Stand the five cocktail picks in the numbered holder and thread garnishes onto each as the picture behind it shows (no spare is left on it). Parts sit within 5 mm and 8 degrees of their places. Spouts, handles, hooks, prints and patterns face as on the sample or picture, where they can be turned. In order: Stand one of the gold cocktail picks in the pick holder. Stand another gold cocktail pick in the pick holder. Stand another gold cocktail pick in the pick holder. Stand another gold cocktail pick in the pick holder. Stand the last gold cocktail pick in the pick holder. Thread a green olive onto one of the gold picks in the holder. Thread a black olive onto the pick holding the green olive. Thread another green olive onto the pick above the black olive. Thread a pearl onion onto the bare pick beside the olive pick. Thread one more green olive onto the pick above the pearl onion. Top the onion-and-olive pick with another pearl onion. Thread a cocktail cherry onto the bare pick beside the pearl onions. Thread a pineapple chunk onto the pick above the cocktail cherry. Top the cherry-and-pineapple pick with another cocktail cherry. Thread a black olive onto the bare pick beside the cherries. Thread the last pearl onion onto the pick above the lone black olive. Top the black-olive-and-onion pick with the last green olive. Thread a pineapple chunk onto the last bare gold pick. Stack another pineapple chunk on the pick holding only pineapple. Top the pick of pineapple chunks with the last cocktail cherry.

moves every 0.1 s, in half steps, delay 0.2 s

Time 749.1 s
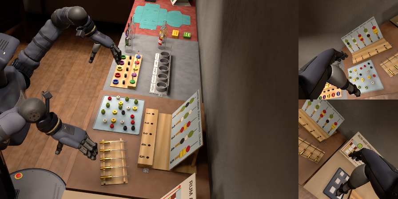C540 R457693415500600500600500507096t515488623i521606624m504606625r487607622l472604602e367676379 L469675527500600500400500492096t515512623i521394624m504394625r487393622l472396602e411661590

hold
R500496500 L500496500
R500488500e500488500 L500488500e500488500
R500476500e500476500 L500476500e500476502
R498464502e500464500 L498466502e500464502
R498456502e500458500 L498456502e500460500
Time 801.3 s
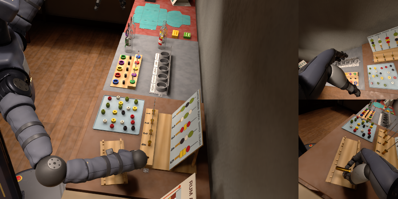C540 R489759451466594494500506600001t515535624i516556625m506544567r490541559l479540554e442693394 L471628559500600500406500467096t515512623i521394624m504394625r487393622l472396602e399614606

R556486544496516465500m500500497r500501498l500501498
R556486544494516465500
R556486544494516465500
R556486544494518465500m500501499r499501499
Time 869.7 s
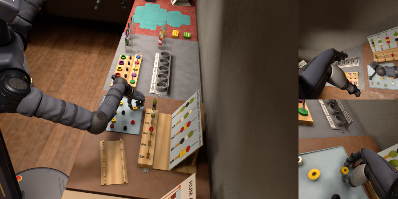C540 R506770562500600500585500552024t515527624i524565626m506567625r490541566l478540559e466714471 L471628559500600500406500467096t515512623i521394624m504394625r487393622l472396602e399614606

Rt500499500i500501500m500496500
Rt500503499i500499500m500499500
Rt501512497i499496498m500496498r500500498l501500499
Rt502520494i499492497m500493497r500500497l501500497
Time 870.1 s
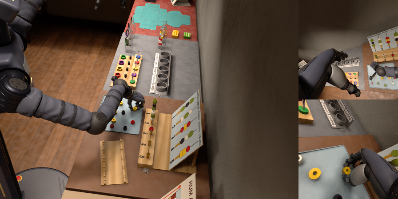C540 R506771562500600500585500552020t515528625i524562625m506563625r490541566l478540559e465715471 L471628559500600500406500467096t515512623i521394624m504394625r487393622l472396602e399614606

Rt501515496i499494498m500494497
R500496500i499493498m499493497r500500497
R500478500r500500497l500500498e509484497
R501454498l500500498
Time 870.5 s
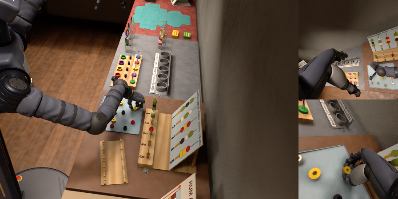C540 R506771562500600500585500552016t516531624i524561625m507563625r490540563l479540557e465715471 L471628559500600500406500467096t515512623i521394624m504394625r487393622l472396602e399614606

R504430487r500500497l500501498
R509418471
R515418450t501514496r500501497l500501498
R520428433t501516495i498492498m500492497l500501498
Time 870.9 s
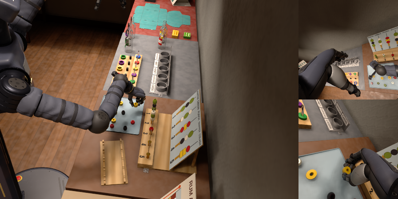C540 R507760561500600500585500552016t515531624i524560625m506563625r490540560l479540554e468711469 L471628560500600500406500467096t515512623i521394624m504394625r487393622l472396602e399614606

R525436424t501517494r500501498l500501498e515466429
R525438422t501519494i498490497m500491497r500501498l500501498e511464428
R526440420m500491496e506466431
R528446419r500501499e502470432
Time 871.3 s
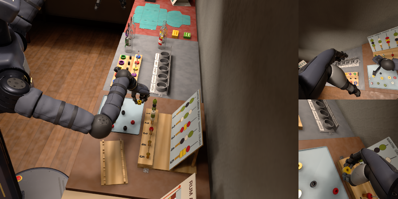C540 R511745546500600500585499552015t515531624i523561625m506563625r490541558l478542552e471704456 L471628559500600500406500467096t515512623i521394624m504394625r487393622l472396602e399614606

R533458416r499501499
R540470414
R545486413
R543500417
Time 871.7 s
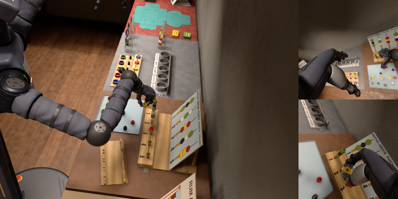C540 R518735529500600500585500552015t515531624i523560625m506563625r490542556l478542551e472698441 L471628559500600500406500467096t515512623i521394624m504394625r487393622l472396602e399614606

R536506436
R525504457
R513502479
hold
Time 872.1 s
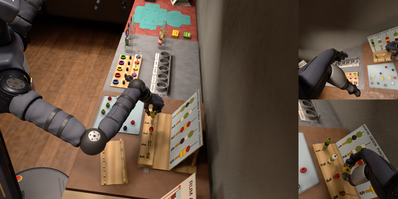C540 R526734513500600500585500552015t515531624i523560625m506563625r489542556l478542551e469696430 L471628559500600500406500467096t515512623i521394624m504394625r487393622l472396602e399614606

hold
hold
hold
hold
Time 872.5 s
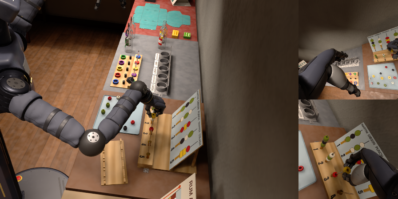C540 R527735511500600500585500552015t515531624i523560625m506563625r489542556l478542551e468696428 L471628559500600500406500467096t515512623i521394624m504394625r487393622l472396602e399614606

R500510500
R500520500
R500528500
R500532500
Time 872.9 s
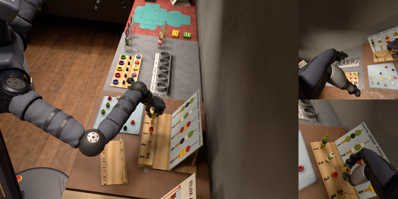C540 R527735511500600500585500552015t515531624i523560625m506563625r489542556l478542551e468696428 L471628559500600500406500467096t515512623i521394624m504394625r487393622l472396602e399614606

R499544498e496510499
R499556498
R501560498
R501560498
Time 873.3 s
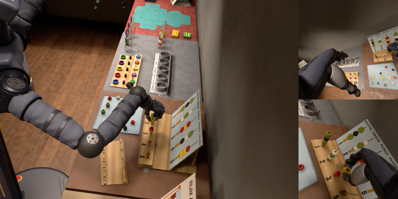C540 R527743512500600500585500552015t515531624i523560625m506562624r489542556l478542551e467699428 L471628559500600500406500467096t515512623i521394624m504394625r487393622l472396602e399614606

R501550498
R501538498
R499524498
hold
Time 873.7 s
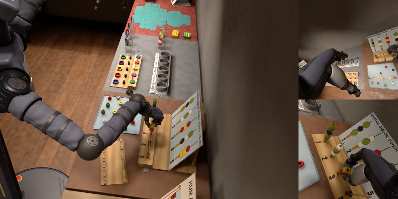C540 R527752512500600500585500552015t515531624i523560625m506562624r489542556l478542551e466702428 L471628559500600500406500467096t515512623i521394624m504394625r487393622l472396602e399614606

hold
hold
R501506498t500514496i499493498m500494498
R501504498t500505499i500498499m500498499
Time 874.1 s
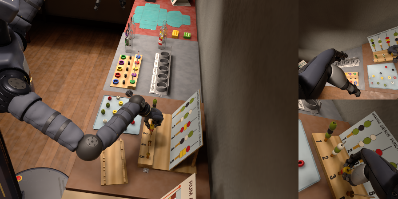C540 R527753512501600500585499552015t515531624i523560625m506562624r489542556l478542551e466703429 L471628559500600500406500467096t515512623i521394624m504394625r487393622l472396602e399614606

Rt500499500i500501500m500501500
R501504498t500498500i500502500m500502500
Rt500497500i500503500m500503500
Rt500497500i500504500m500504500
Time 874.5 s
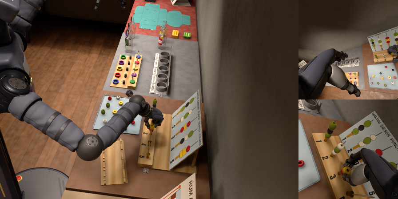C540 R527753512500600500585500552018t515529624i524561625m506564624r489542556l478542551e466703429 L471628559500600500406500467096t515512623i521394624m504394625r487393622l472396602e399614606

Rt500492500i500510500m500508500r500500503l501498503
Rt500494500m500506500r500499504l500499503
R500498500m500504501r500498507l501498506
R500480500r500500504l500499503
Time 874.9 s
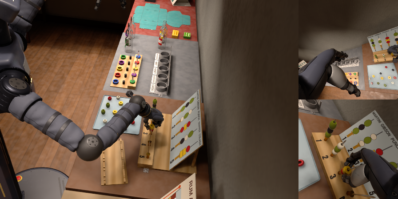C540 R527754511500600500585500552030t515524624i524568625m506570625r490542557l478541552e466703429 L471628559500600500406500467096t515512623i521394624m504394625r487393622l472396602e399614606

R500458500r500500504l500500502
R500430500r500500502l500500502
R498412501t500502500i500498500m500498500r500499503l501499503
R482422520t501505500e513466504
